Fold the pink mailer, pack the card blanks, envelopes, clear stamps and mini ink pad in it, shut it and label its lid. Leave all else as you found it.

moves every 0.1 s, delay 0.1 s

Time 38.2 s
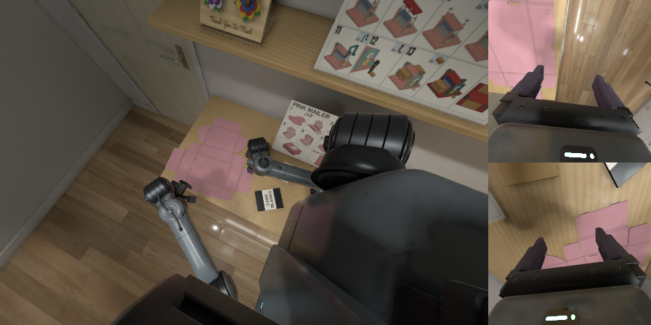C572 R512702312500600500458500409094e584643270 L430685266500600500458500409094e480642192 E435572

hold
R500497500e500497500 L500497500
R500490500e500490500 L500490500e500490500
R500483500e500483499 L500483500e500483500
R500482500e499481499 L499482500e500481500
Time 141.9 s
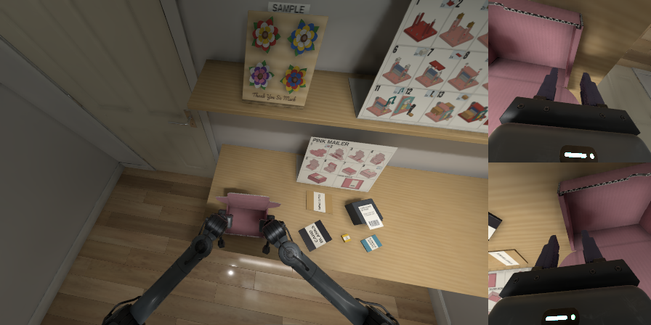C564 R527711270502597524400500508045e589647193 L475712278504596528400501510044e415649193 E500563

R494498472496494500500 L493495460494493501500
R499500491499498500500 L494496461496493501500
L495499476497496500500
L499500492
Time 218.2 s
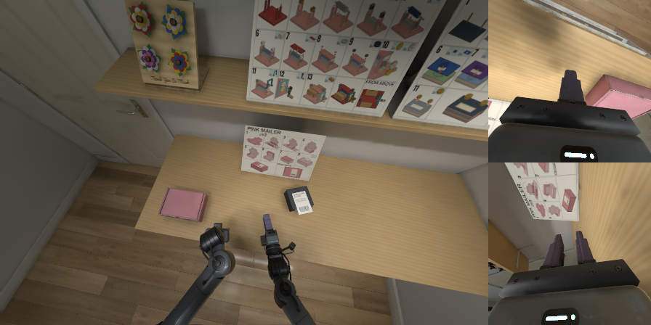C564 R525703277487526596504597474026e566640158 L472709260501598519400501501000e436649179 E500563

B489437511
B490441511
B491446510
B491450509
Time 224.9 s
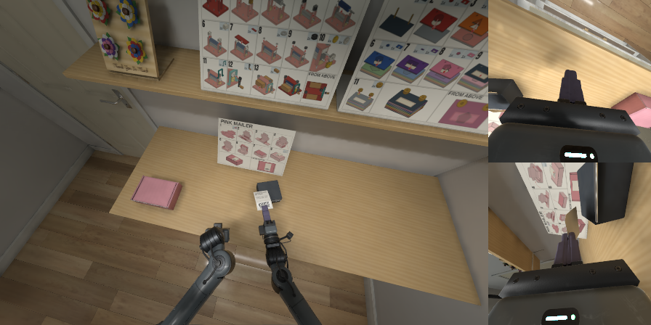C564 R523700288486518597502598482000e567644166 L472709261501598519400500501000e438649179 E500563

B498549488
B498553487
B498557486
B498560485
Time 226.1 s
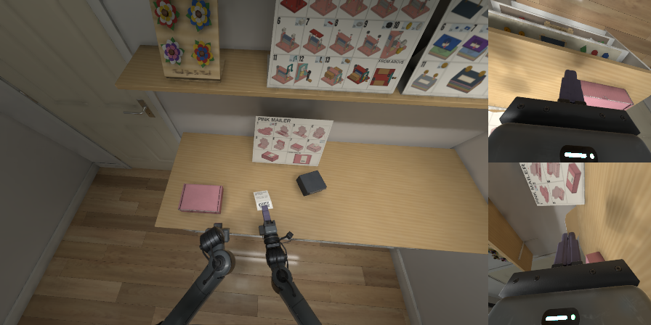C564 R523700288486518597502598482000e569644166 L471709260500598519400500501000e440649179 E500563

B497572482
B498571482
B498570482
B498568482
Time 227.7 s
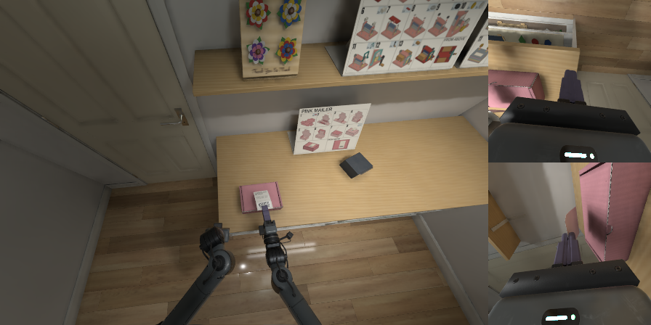C564 R523700288487518597502598482000e566644166 L471709260501598519400500501000e437649179 E500563

B499514496
B500508498
hold
hold
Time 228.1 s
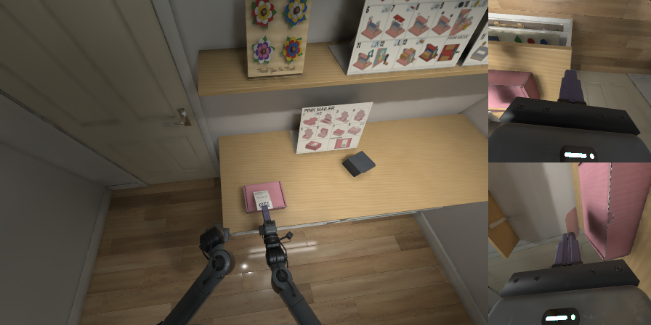C564 R523700288487518597502598482000e565644166 L471709260501598519400500501000e436649179 E500563

hold
hold
hold
hold
Le496500501
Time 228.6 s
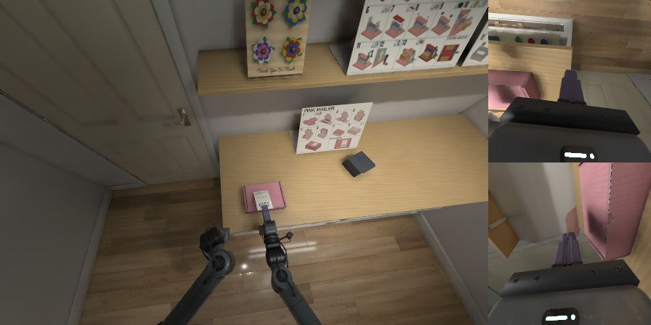C564 R523700288487518597502598482000e565644166 L472709260501598519400501501000e436649179 E500563

Le482501506
Le470500510
Le468499509
Le473497506
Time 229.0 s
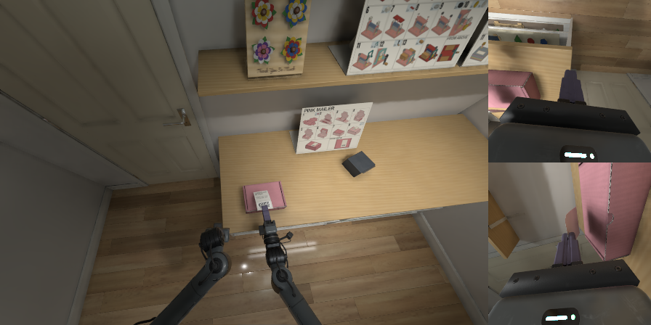C564 R523700288486518597502598482000e565644166 L471709261500598519400500501000e428649181 E500563

Le477497503
Le481496501
Le484496500
Le487496499
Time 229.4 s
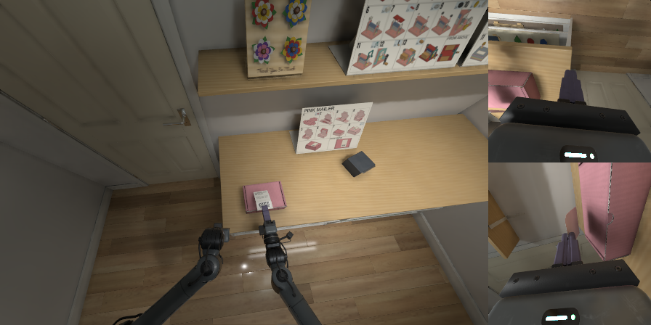C564 R523700288486518597502598482000e565644166 L471709261500598519400500501000e417648184 E500563

Le489497498
Le490497499
Le491497499
hold
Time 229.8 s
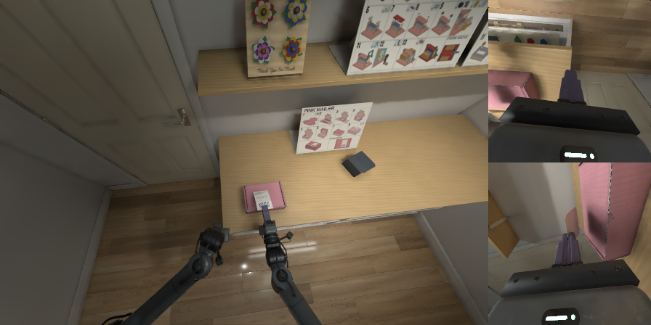C564 R523700288486518597502598482000e565644166 L471709260500598519400500501000e411646185 E500563

Le495498501
hold
Le495499504
hold
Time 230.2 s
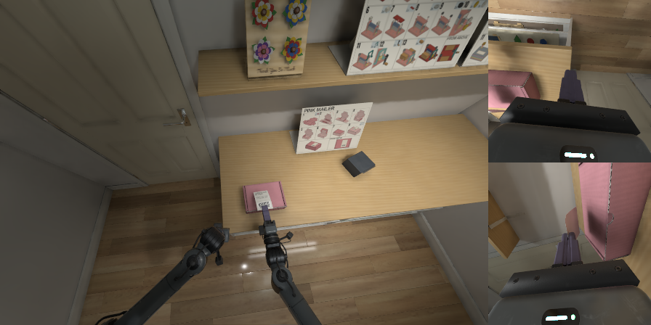C564 R523700288486518597502598482000e565644166 L471709261500598519400500501000e408645186 E500563

Le497500506
Le498500509
Le498500510
Le500501510
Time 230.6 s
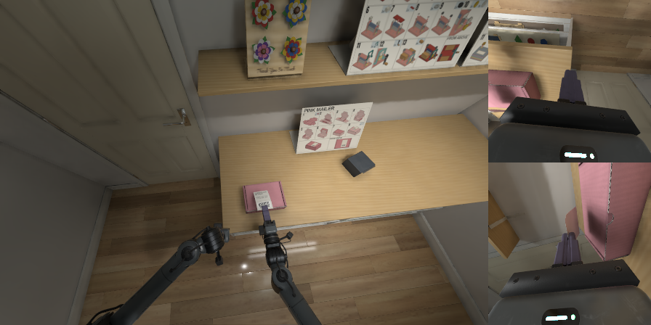C564 R523700288487518597502598482000e565644166 L471709261500598519400500501000e406645190 E500563

Le501502512
L501500501500500500530e501502513
R502504509 L509499513499499500500e517507514
R505509520 L521498530499497500500e538513518
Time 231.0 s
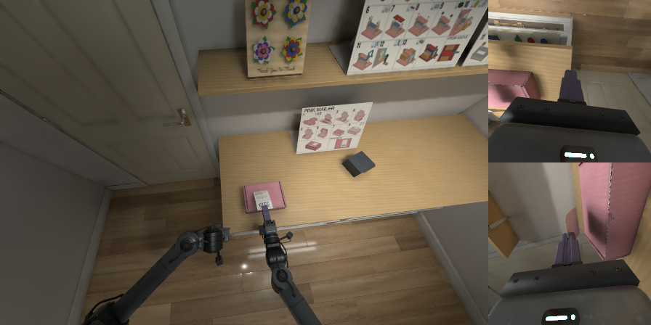C564 R523700289486518597502598482000e565644166 L472709261500598519400500500000e405645195 E500563

R508511528 L530497542499496500500e546514525
R508513527 L530497543499496500500
R505514516 L529497542499496500500
R502515504 L528497542500496500500
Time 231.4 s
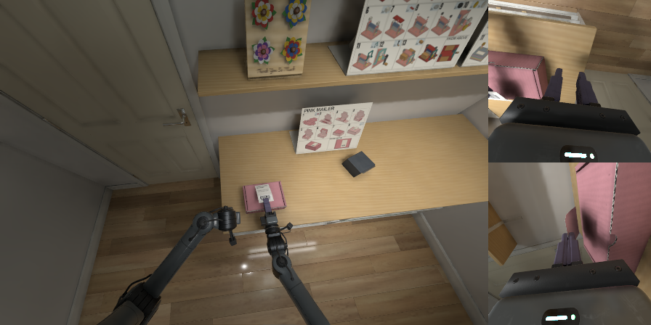C564 R526706300487517598502598483000e564648175 L484708279499598518400500494030e423650206 E500563

R501515497 L529496542500496500500
R500513496500501500500 L528496542500496500500
R501508498 L532498539499497499500
L535500535497498499500
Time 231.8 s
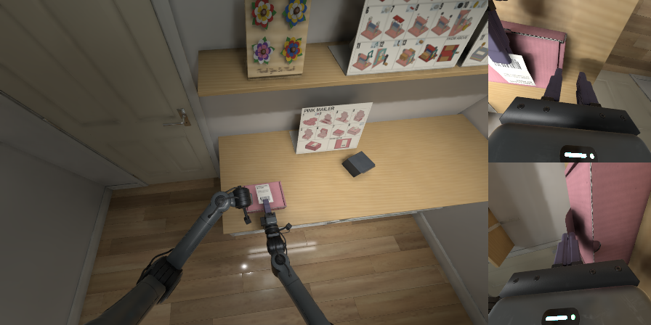C564 R526711299487517598502598483000e562649178 L497707298498599517401500488030e437649223 E500563

R500501499 L540502531495499499500
L542503529494500499500
R500500500 L538503525495500499500
L532502522496500499500
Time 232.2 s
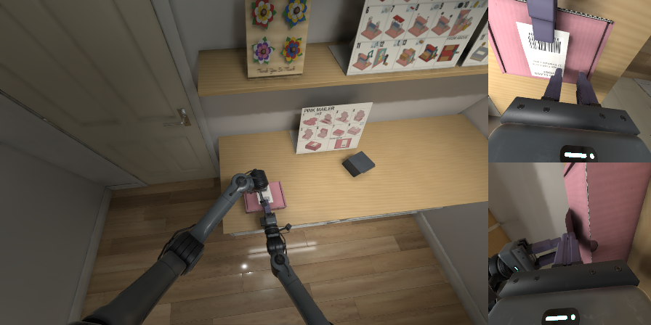C564 R526712299487517598502598483000e562649178 L514708311499600509401500487030e454639241 E500563

L528502519496500499500e533461534
L519503512497500499500
L507503505
hold
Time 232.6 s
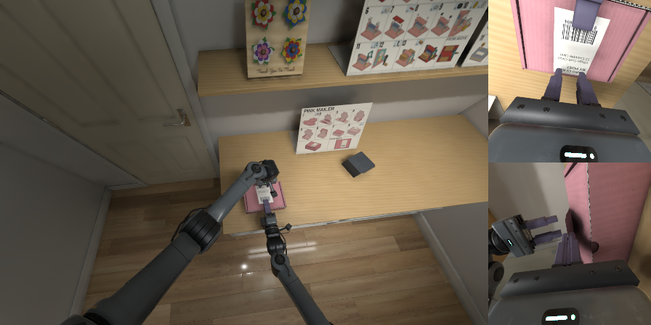C564 R527712299487517598502598483000e562649178 L525709318500600503401501487030e468624255 E500563

hold
hold
hold
hold
L499500499
